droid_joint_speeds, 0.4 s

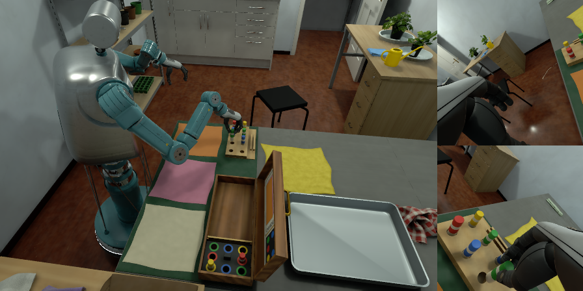R joints 37 13 -23 104 -1 -96 39, 563 -202 105, 1 0 -100, 95 -32 0, 11, tips 15 33 125, 21 59 126, 4 59 125. L joints 50 37 -38 144 32 -114 58, 426 173 227, 9 0 -100, -100 4 -9, 70, tips 15 -4 125, 21 -89 126, 4 -89 125. Torso joints 271. Base. Camera 32 -1121 927, 34 68 -66, 90 -44 0

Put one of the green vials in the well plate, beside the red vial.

[-0.14, 0.30, 0.36, 0.49, 0.29, -0.29, -0.22, 1.00, 0.001, 0.008, -0.002, 0.000, -0.006, -0.002, 0.002, -0.004, -0.003, 0.00, 0.00, 0.00, 0.00, 0.00, 0.00, 0.00, 0.27, 0.000, 0.000, 0.000, 0.000, 0.000, 0.000, 0.000, 0.000, 0.000, 0.000, 0.000, 0.000, 0.000]
